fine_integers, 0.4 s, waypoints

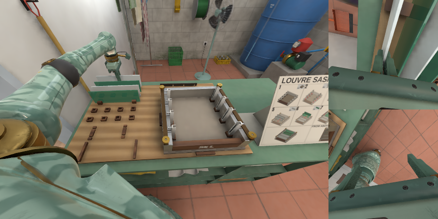R 402 -363 1058, -1 -1 -100, -1 -100 1, 110. L 557 601 845, -1 0 -100, -83 -56 0, 5. Base. Head 32 49. Camera 190 41 1243, 56 34 -75, 52 -85 0
40201,-36289,105811,31344,-109,-120,11000,55709,60148,84535,-27785,14649,126,483,0,0,0,5499,8511

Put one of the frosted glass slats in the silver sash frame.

40145,-36337,105823,31350,-109,-109,11000,55012,55559,93045,-27784,14636,107,0,2,18,1,5493,8510
